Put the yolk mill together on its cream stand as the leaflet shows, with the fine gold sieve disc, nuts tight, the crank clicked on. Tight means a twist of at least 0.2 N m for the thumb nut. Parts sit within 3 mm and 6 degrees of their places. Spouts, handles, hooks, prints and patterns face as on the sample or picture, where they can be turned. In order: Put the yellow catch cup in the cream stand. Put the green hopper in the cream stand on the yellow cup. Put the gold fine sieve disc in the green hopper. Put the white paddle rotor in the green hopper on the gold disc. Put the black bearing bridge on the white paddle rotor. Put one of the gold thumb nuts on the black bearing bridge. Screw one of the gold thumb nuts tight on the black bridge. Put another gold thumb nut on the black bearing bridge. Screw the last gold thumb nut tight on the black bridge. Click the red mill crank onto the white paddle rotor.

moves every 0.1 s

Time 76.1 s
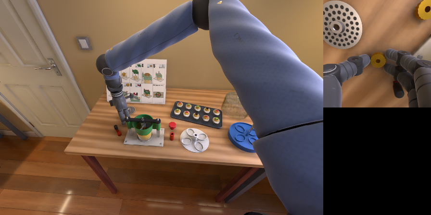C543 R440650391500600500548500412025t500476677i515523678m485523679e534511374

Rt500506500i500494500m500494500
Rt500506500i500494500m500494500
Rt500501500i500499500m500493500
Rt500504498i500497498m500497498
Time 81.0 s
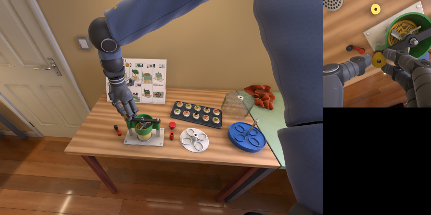C543 R455614363500600499581500441017t500480676i515520678m485519678e554482362

R500499498500506500500e500501501
R500498496500515500500
R500499496500530500500
R500499496500543500500e504513507
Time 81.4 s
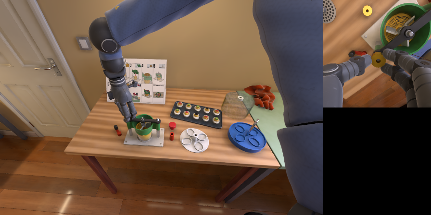C543 R455615363500600500559500419017t500479676i515519677m485518677e555483363

R500498496500549500500m500495499e504513507
R499498496500549500500e504515508
R499499496499538500500e503512506
R499499496499519500500e500507503
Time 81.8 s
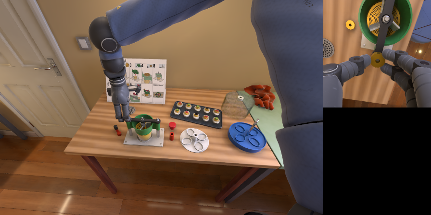C543 R455614362500600499502499400018t500477677i515518677m485517678e557488365

hold
R498499496500501500500
Ri500495499
hold
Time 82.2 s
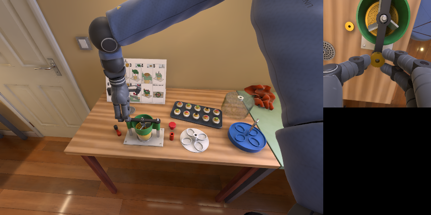C543 R455614362500600500500500400018t500477677i515518678m485517678e557488365

R499499499
hold
R499499498
hold
R499499499
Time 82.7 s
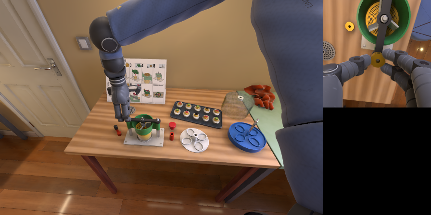C543 R456614363500600500501500400018t500478677i515519678m485518678e557488365

hold
hold
hold
R499499499
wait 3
Rt500509497m500496498
Rt500503499i500498499m500498499
Rt500499500i500501500m500501500
Rt500498500i500502500m500502500
Rt500497500i500503500m500503500
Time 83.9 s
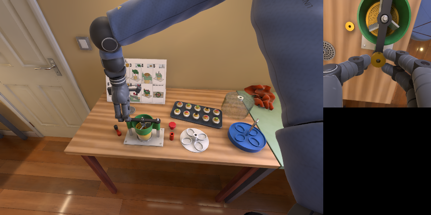C543 R456614363500600499501499400021t500476677i515521678m485520678e557488366

Rt500496500i500504500m500504500
Rt500493500i500509500m500509500
Rt500495500i500506500m500507500
hold
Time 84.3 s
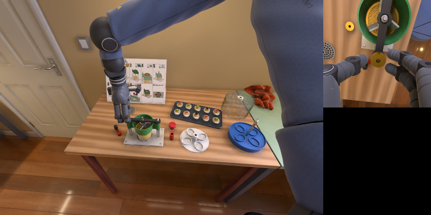C543 R456614363500600499501499400035t500470677i515528678m485528678e557488366

hold
R499499498
R499499493
R500499488
R505499488
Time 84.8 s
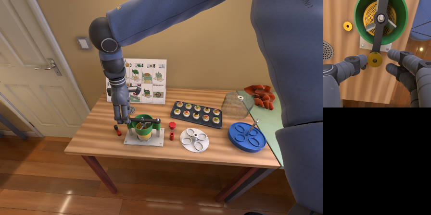C543 R456614361500600499500499400037t500469677i515529678m485529678e557488366

R511499490
R512499488t500504499
R510499485t500507499
R504499481t500508498
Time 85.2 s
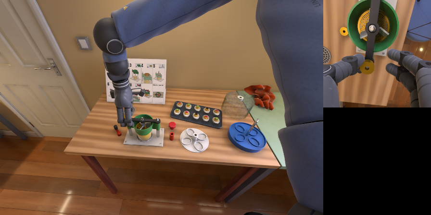C543 R460614357500600500500500400041t500465678i515529678m485529678e561488365

R497499480t500509498
R489499482t500509498e489499500
R484499486t500507499
R481499491
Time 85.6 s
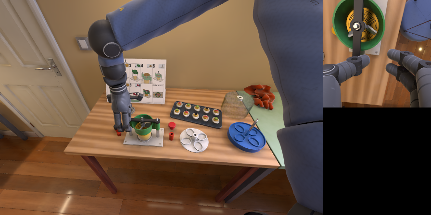C543 R458614350500600500500500400031t500475675i515529678m485529678e557487365

R482500497t500499500
R484500503t500497501
R487499507t500495501
R491499511t500494501
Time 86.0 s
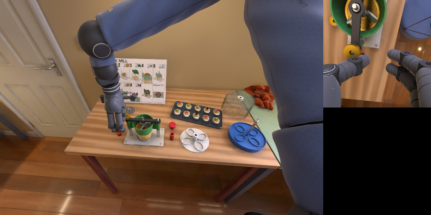C543 R452615351500600499501499400031t500475675i515529678m485529678e552488366

R494499515t500493501
R500499516t500492502
R507499516t500492502e508500500
R513499512t500494502e512499499
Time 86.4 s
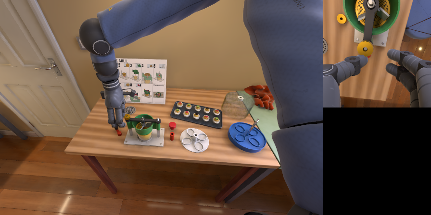C543 R451615358500600499501499400037t500469677i515529678m485529678e553488366

R517499507t500497501
R517500500
R516500494t500502500
R512499489500500499500t500504499
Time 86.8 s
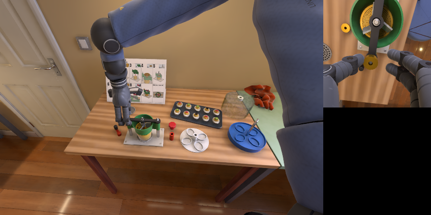C543 R458615359499600499501499400042t500464678i515529678m485529678e559488365

R509499485t500505499
R503499482t500507498
R497499481t500509498
R490499482t500511498
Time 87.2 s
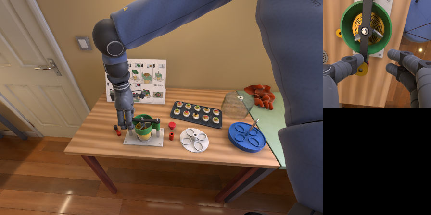C543 R461615353501600500500500400042t500464678i515529678m485529678e560488365

R484498484t500511498e487499500
R479499490t500507498e484499500
R480499496t500501499e485501501
R484500503t500498500e489503502
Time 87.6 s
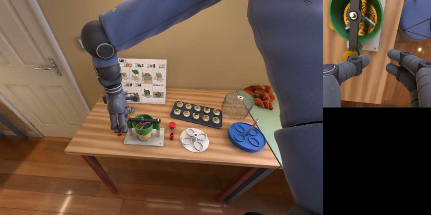C543 R454615350501600499500499400031t500475675i515529678m485529678e553487365

R487499508t500496501
R491499511t500496502
R495499514t500495502
R501499516t500493502
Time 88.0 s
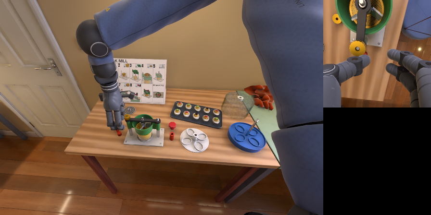C543 R450615354500600499501499400031t500475675i515529678m485529678e550488366

R506500516t500492502
R513500512t500493502
R517500506t500496501
R518499500t500499500
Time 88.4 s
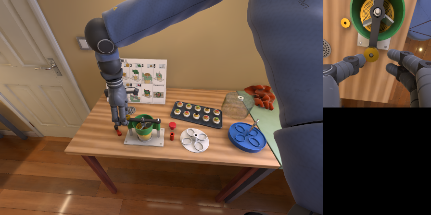C543 R455615360500600499501499400040t500466678i515529678m485529678e556488366

R516499494t500502499e514498498
R513499489t500504499
R509499485t500506499
R503499482t500507499
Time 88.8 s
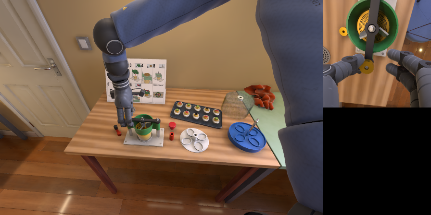C543 R460615357500600500501500400043t500463678i515529678m485529678e560487365

R497499481t500508498
R490499481t500510498
R484499484t500509498
R479499490
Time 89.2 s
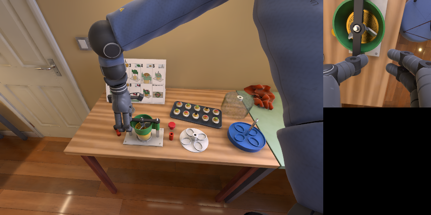C543 R458615350500600500499500400033t500473676i515529678m485529678e556487365

R479499497
R483499503t500498501
R487499507t500496501e492500500
R492498511t500496501
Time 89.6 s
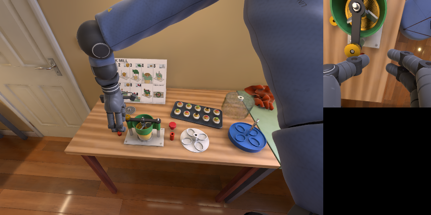C543 R452615351501600499501499400032t500474676i515529678m485529678e551487365

R495499514t500495501
R500500516
R506500516t500492502
R513500513t500490503
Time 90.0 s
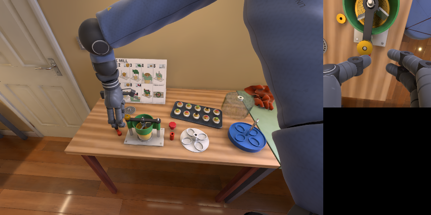C543 R451614358500600499502499400028t500478674i515529678m485529678e552488366

R518501510t500487503
R517502509t500486504
R512504510t500486503
R504503506t500491502
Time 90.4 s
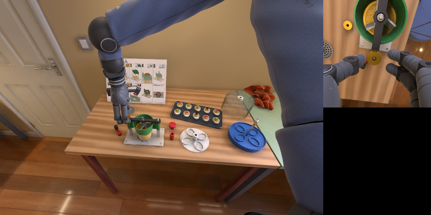C543 R456614362500600499502499400041t500465678i515529678m485529678e557488366

Rt500503500
R497498498t500507499
hold
hold
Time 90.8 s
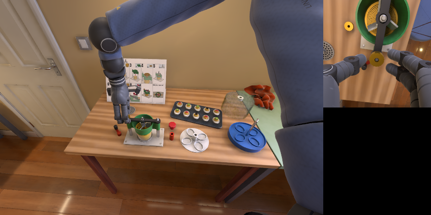C543 R455615362500600499501499400037t500468677i515529678m485529678e557488366

hold
Rt500506500i500495500m500495500
hold
Rt500506500i500495500m500495500
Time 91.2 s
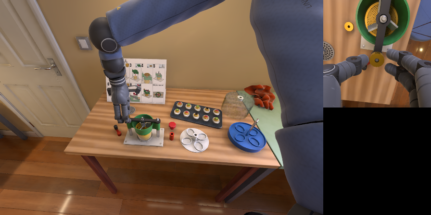C543 R456615362500600499501499400029t500473677i515525678m485525678e556488366

Rt500506500i500494500m500495500
Rt500501500i500495500m500495500
Rt500500499i500494500m500495500
Ri500494500m500495500
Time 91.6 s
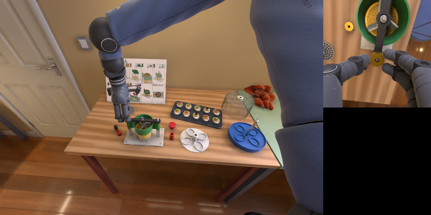C543 R456615362500600499501499400022t500475677i515519678m485520678e556488366

Ri500494500m500495500
Ri500499500m500495500
Ri500500499m500494500
Rt500506499i500494498m500497499
Rt500517494i500485495m500489495
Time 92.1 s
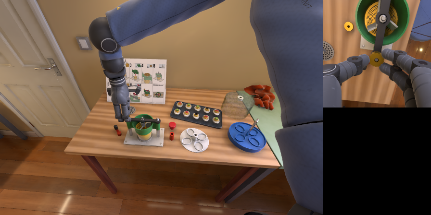C543 R456615362500600499501499400019t500475677i515517678m485515679e556488366

Rt500523490i500480492m500484492
Rt500522491
R499499499500503500500m500484493
R500499500501510500500t500524490i500479491m500482492
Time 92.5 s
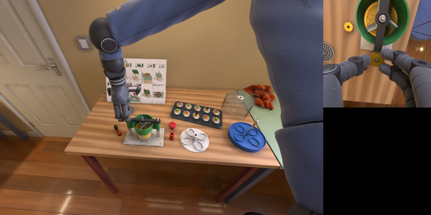C543 R456615362500600499497499400016t500476676i515516678m485514678e557489366

R500499500501517500500t500527488i500477490m500480491e502503502
R500499500500524500500t500529486i500475488m500477489
R499499500500525500500i500476489
R499499500500519500500
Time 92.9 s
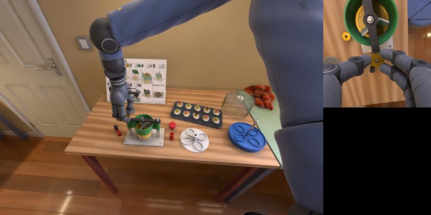C543 R456615363500600499467500406015t500477676i515515678m485515678e557491367

R499499500500513500500t500528487
R499499500500511500500
R499499500501511500500
R499499499500497500500
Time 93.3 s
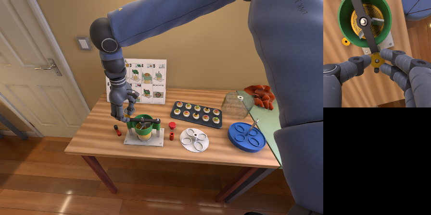C543 R456615363500600500455500411015t500477675i515514678m485516678e558492368

Rm500474488
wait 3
Rt500516494i500487495m500485494
R499498499t500502500i500499500m500498500
Rt500499500i500501500m500501500
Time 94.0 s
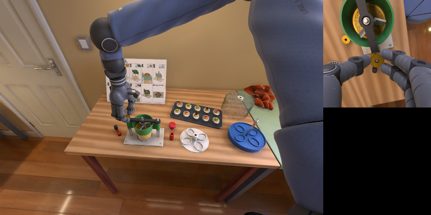C543 R456615363500600499461499408017t500476676i515515678m485516678e558492368

R499498499t500498500i500502500m500502500
R499497499t500497499i500503499m500503499
R499496499t500494499i500508499m500508499
R499489499500499500500t500495500i500511499m500509499
